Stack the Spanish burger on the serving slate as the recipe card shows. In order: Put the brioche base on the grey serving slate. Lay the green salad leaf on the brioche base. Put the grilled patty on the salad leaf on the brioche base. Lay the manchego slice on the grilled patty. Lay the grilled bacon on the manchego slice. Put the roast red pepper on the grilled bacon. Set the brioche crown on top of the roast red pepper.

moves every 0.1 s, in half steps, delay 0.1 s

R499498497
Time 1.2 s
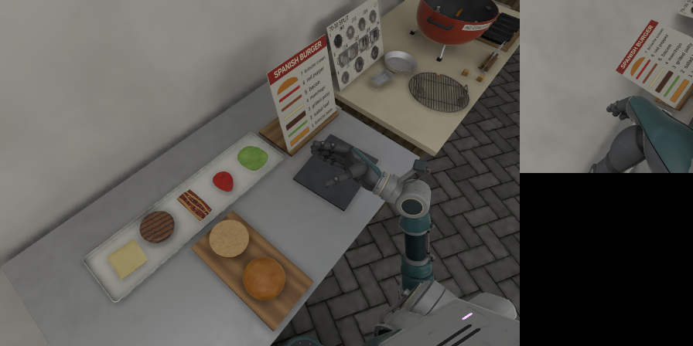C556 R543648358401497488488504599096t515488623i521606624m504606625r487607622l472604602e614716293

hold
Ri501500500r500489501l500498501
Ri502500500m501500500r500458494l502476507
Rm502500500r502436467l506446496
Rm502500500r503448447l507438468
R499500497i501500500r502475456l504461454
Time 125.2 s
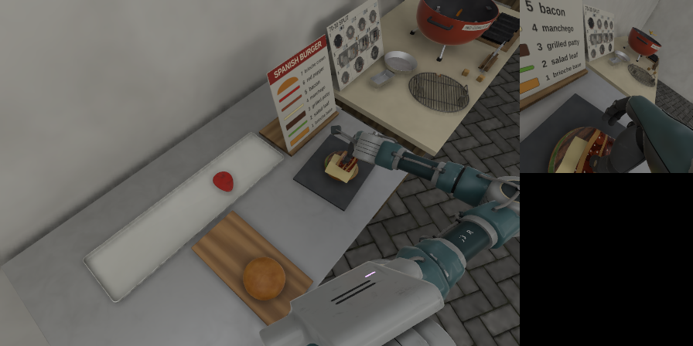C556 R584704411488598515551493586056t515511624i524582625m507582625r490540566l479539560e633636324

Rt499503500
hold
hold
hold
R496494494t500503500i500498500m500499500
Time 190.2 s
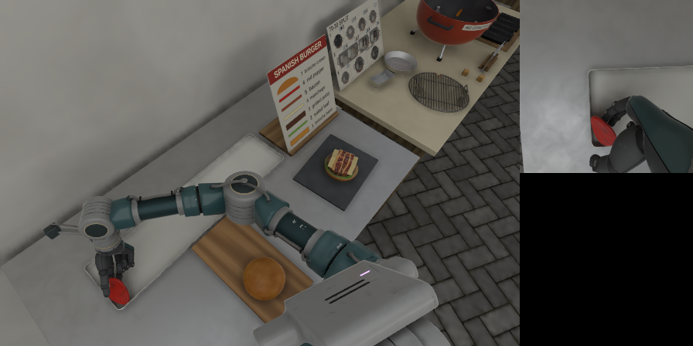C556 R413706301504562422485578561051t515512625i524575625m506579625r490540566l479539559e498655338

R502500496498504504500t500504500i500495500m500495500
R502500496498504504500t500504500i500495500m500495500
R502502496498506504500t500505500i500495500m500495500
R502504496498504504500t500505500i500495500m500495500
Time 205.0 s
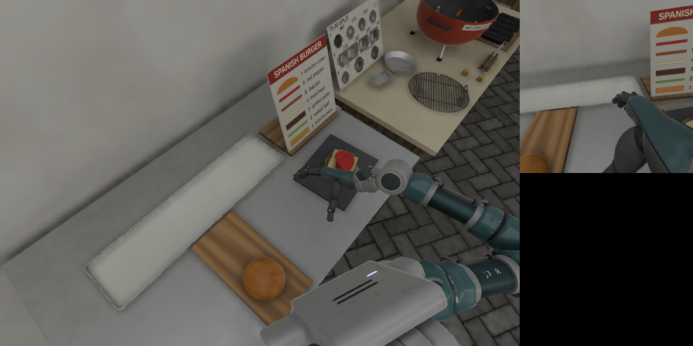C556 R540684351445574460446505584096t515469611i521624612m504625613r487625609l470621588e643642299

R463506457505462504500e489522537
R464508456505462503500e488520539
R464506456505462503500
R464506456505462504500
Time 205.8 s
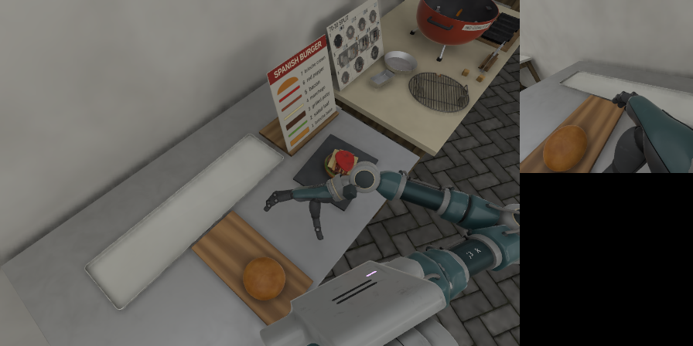C556 R526686333469575442410496544096t515469611i521624612m504625613r487625609l470621588e636645318

R463508453506462505500
R463512453506462505500
R463516453506462505500
R465522454505464504500
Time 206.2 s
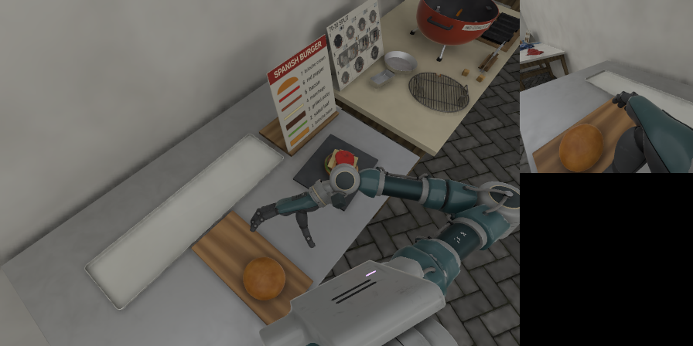C556 R519688323483577439402492517096t515469611i521624612m504625613r487625609l470621588e628644332

R467528455505466504500
R470534461504470506500
R476536468502476505500
R485534477501484503500
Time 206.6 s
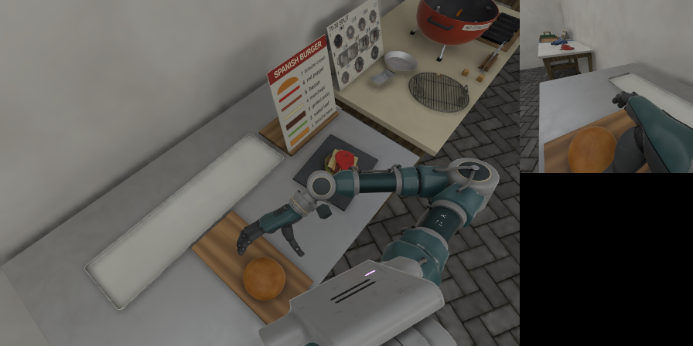C556 R513695315494578438401488494096t515469611i521624612m504625613r487625609l470621588e617642344

R492522485499492502500
hold
hold
hold
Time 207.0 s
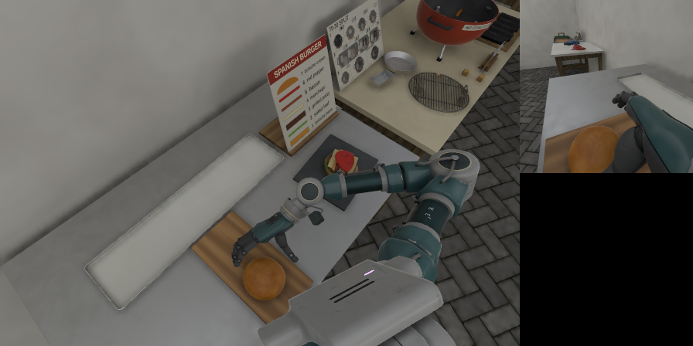C556 R512699313497578437402487488096t515469611i521624612m504625613r487625609l470621588e614642346

R499512493
R500528487
R499540479
R500542478e488502512
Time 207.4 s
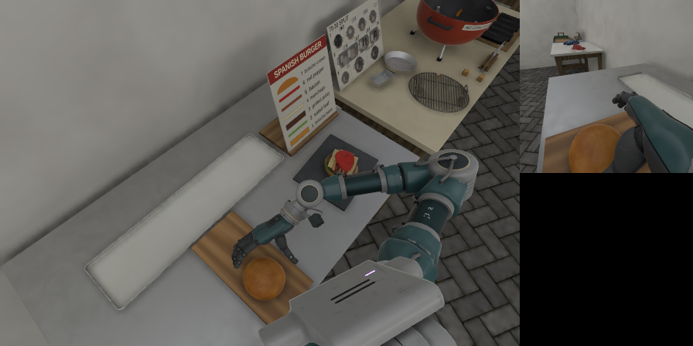C556 R512702312497578437402487488096t515469611i521624612m504625613r487625609l470621588e613643348

R500538478e486500511
R500532482
R499526484
R500520487
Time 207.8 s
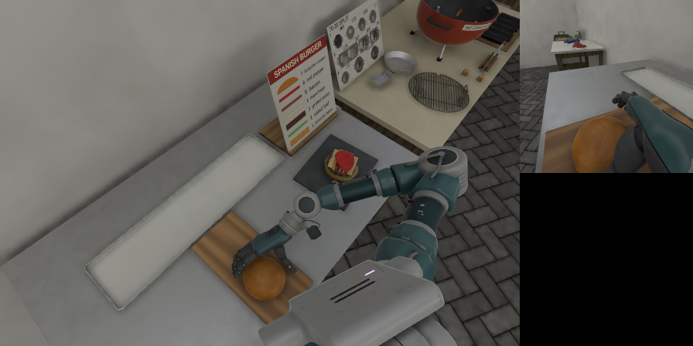C556 R511710308497578437402487489096t515469611i521624612m504625613r487625609l470621588e610644350

R500510491
hold
hold
Rt500502502i500498502m500497502r500497502l501497503
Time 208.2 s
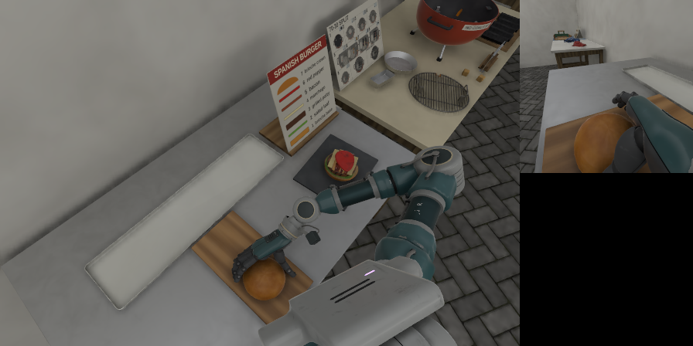C556 R512712307497578437402487488096t515469611i521624612m504625613r487625609l470621588e609644350

Rt500508505i500492506m500491506r500491506l501493507
Rt500512508i500488509m500488509r500488509l501489510
Rt500510506i500488508m500488508r500489508l501490509
Ri500487508m500488507r500489507l501489508
Rt500503502i500488506m500487504r500487504l500491506
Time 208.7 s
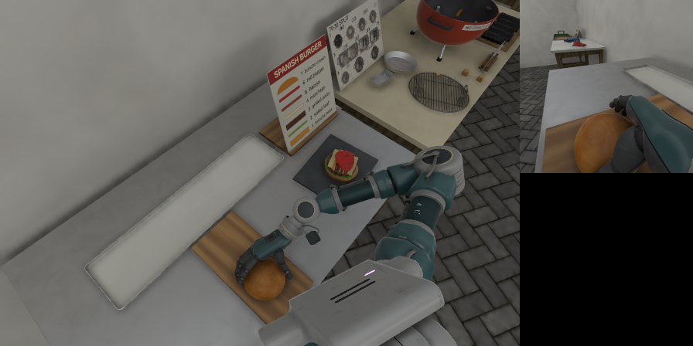C556 R512712307497578437402487488096t515480619i521612621m504612622r487613618l472610598e609644350

Rt500503502i500494503m500495502r500494502l500493504
Rt500506503i500496501m500496500r500496501
Rt500507503i500498500m500497500r500497500
Rt500507503
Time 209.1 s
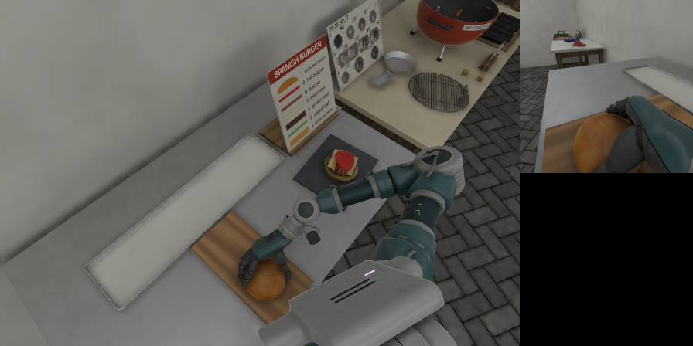C556 R511712307497578437402487488096t515484621i521602625m504605625r487605622l473598605e609644350

Rt500506502
Rt500506502
Rt500503501i500498501
Rt500507502i500495501m500496501r500493500l499499501
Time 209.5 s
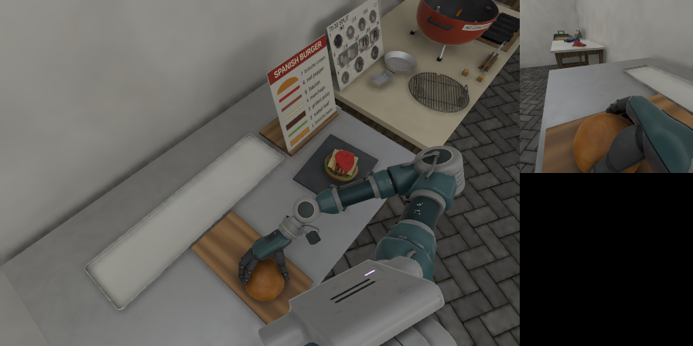C556 R512712307497578437402487488096t516487623i521602625m504604625r487603621l473598606e609644350

Rt499511503i500492502m500495501r500492500l499498501
Rt499514503i500492501
Rt499514503i500493501m500495500r500494501l500498501
Rt499508502i500496500
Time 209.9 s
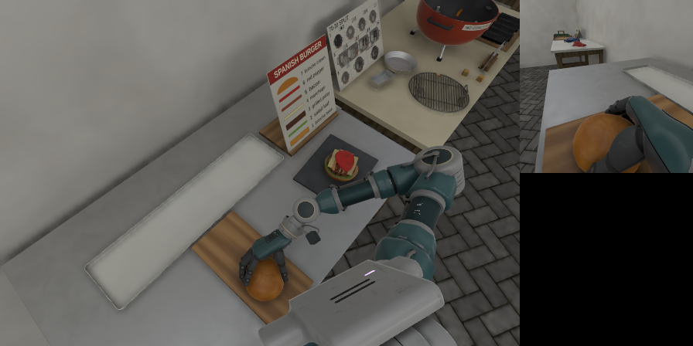C556 R511712307497578437402487488090t516493625i521596626m504600626r487598621l472596607e609644350

R499498497t499504501l500498501
R499490497t499502500i500499499m500498500r500496500
R500480500t499501500m500499500
R499466502r500496500
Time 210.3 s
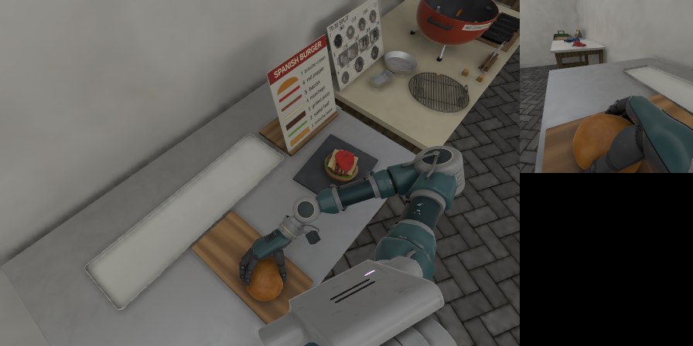C556 R511711307497578437402487488089t516493625i521595626m504598625r487595621l472594608e610644350

R498456508m500498500r500496500l501498501
R496448518
R495448529
R495454533
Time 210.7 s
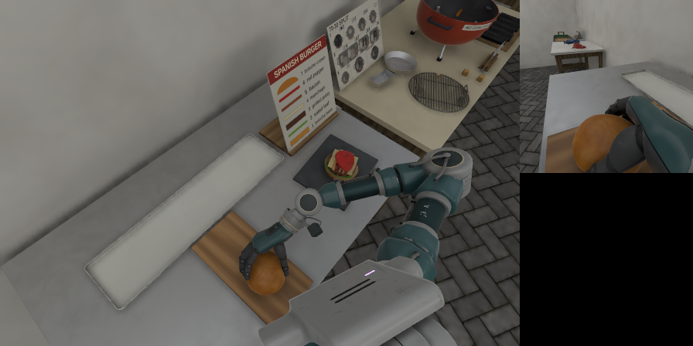C556 R511702310497578437402487489090t515491624i521595625m504598625r487593621l473592608e613642348

R497464530
R497480516
R498492504t500503500
hold
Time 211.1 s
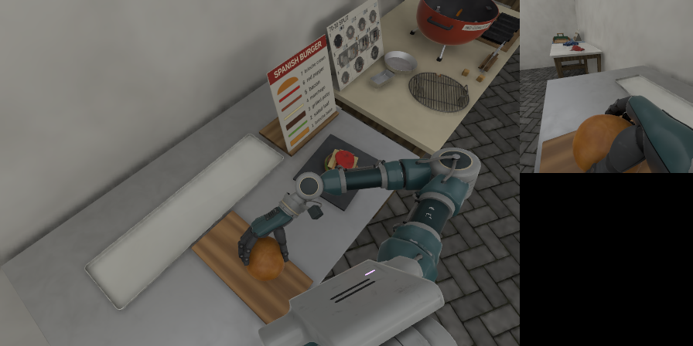C556 R510696316497578437402487488090t515491624i521595625m504598625r487593621l473592608e614641347

Rr500497500
Rt499504501m500498500r500496500l500499500
Ri500498500
hold
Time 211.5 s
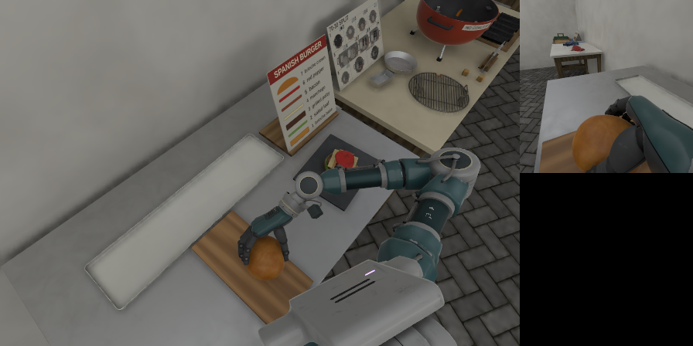C556 R510696316497578437402487488090t515491623i521594625m504597625r487592621l473591608e614641347

R500502496
hold
hold
hold
R510486512500508500500
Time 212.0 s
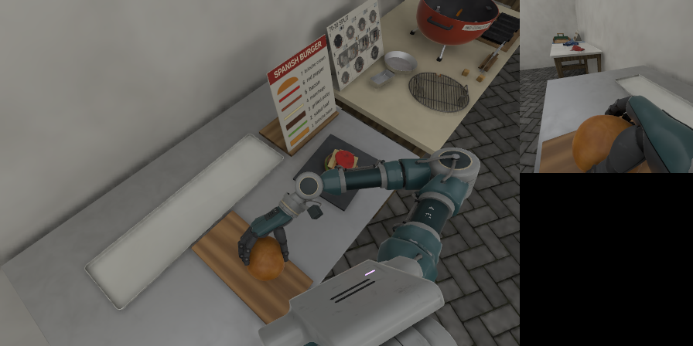C556 R511696316497578437402487488089t515491624i521594625m504596625r487591621l473591608e614641347

R522474524500518500500
R535470537502528501500
R539476543503534499500
R542482550501538498500
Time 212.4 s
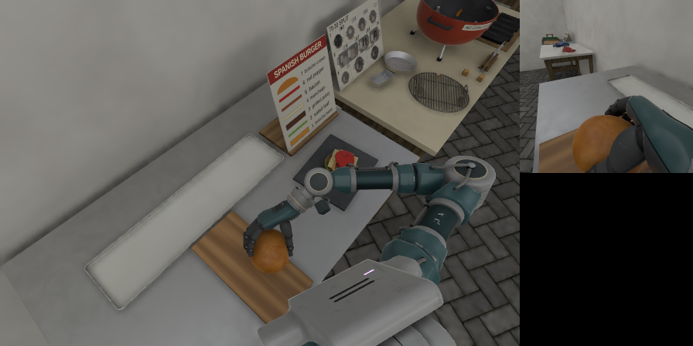C556 R515692322488578439401486503089t515491624i521594625m504596625r487591621l473591608e625643336

R542488550498538499500e554520422
R544494551500538500500e550522420
R542496552500538500500
R542498550500538500500
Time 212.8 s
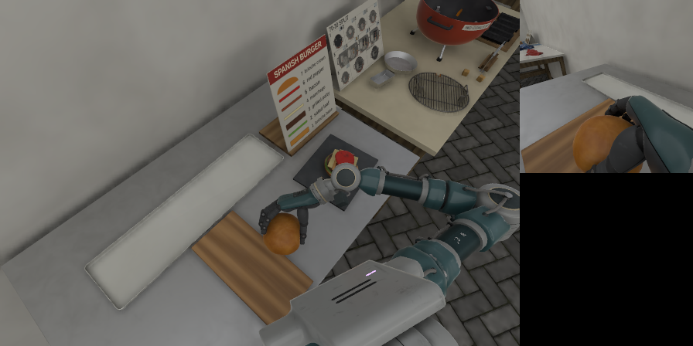C556 R524689333472578444405487530089t515491624i521594625m504596625r487591621l473591608e635646320

R542498550500538500500
R544498551500538500500
R542500552501538498500
R542500552501538498500e517504448
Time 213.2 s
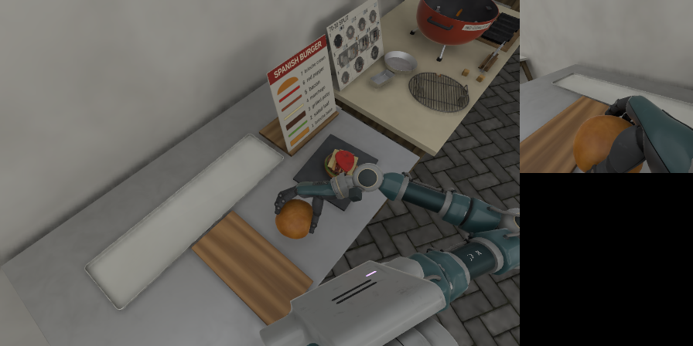C556 R532689344457578454417487554089t515491624i521594625m504596625r487591621l473591608e641646307

R541500549500538500500
R540500551502538501500
R541502549501538498500
R540500551500538500500
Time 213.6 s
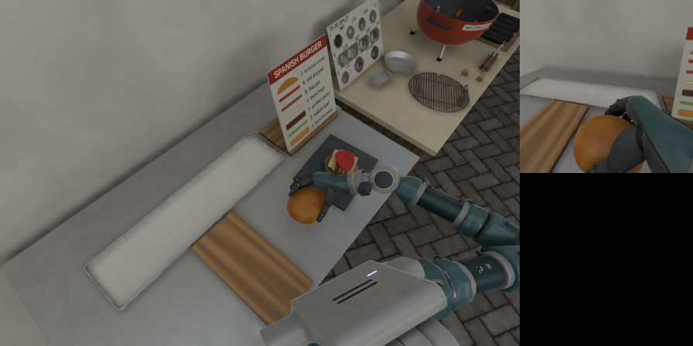C556 R541689355447578467435487575089t515491624i521594625m504596625r487591621l473591608e643645298

R540500551500538500500
R540500551500540500500
R539500548501540498500
R539500548501538498500
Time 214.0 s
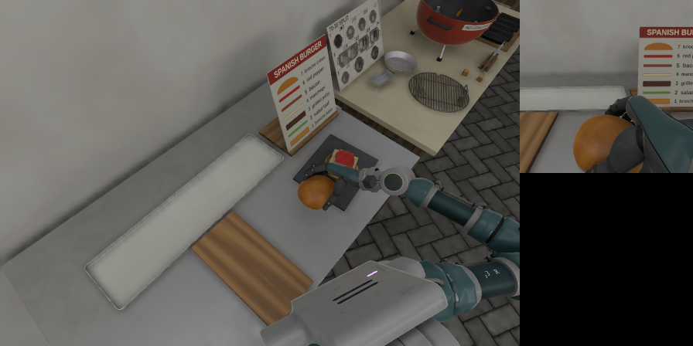C556 R549690367440578483459487590089t515492624i521593625m504596625r487591621l473591608e644639294

R538500550501538498500e496452505
R538500550500538500500e493452510
R534498548502536501500e498476504
R533498545502536501500e502528496
